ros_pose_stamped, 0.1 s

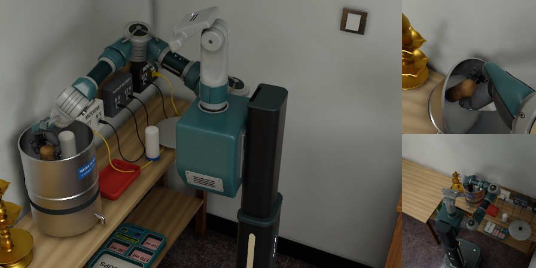R 537 86 283, 0 1 -100, 99 -13 0, 55, tips 15 11 125, 21 82 126, 4 82 126, -13 82 122, -27 84 110. Base. Camera -392 1258 1331, 29 -77 -56, -93 -36 1
pose: {position: {x: 0.5373, y: 0.0861, z: 0.2826}, orientation: {x: -0.751, y: -0.660, z: -0.004, w: 0.002}}
gripper: {position: 0.0551}
thumb: {thumb_x: 0.0155, thumb_y: 0.0115, thumb_z: 0.1249}
index: {index_x: 0.0212, index_y: 0.0815, index_z: 0.1259}
middle: {middle_x: 0.0038, middle_y: 0.0817, middle_z: 0.1258}
ring: {ring_x: -0.0128, ring_y: 0.0817, ring_z: 0.1216}
little: {little_x: -0.0272, little_y: 0.0838, little_z: 0.1097}
base: {forward: 0.0000, left: 0.0000, turn_left: 0.000}

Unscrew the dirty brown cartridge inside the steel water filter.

pose: {position: {x: 0.5383, y: 0.0865, z: 0.2818}, orientation: {x: -0.889, y: -0.458, z: 0.002, w: 0.002}}
gripper: {position: 0.0546}
thumb: {thumb_x: 0.0155, thumb_y: 0.0114, thumb_z: 0.1249}
index: {index_x: 0.0212, index_y: 0.0813, index_z: 0.1259}
middle: {middle_x: 0.0038, middle_y: 0.0820, middle_z: 0.1258}
ring: {ring_x: -0.0128, ring_y: 0.0820, ring_z: 0.1217}
little: {little_x: -0.0271, little_y: 0.0833, little_z: 0.1097}
base: {forward: 0.0001, left: 0.0000, turn_left: 0.000}
